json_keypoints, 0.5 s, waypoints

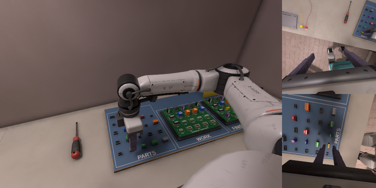R 404 -258 63, 0 0 -100, -91 41 0, 30. L 350 130 396, 0 0 -100, 0 -100 0, 128. Base. Head -42 34. Camera 135 -60 525, 61 -56 -57, -68 -74 0
{"right": {"points": [404.3, -257.2, 182.6, 426.4, -267.7, 62.6, 381.1, -247.3, 62.7]}, "left": {"points": [349.8, 129.6, 515.9, 349.8, 55.5, 395.9, 349.9, 203.5, 395.8]}, "base": [0.0, 0.0, 0.000], "head": [-0.741, 0.601]}

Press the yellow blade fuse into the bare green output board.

{"right": {"points": [404.6, -258.3, 153.4, 426.9, -268.4, 33.4, 381.7, -247.9, 33.5]}, "left": {"points": [349.9, 129.7, 515.8, 349.9, 55.6, 395.8, 350.0, 203.6, 395.7]}, "base": [0.2, 0.0, 0.001], "head": [-0.740, 0.601]}
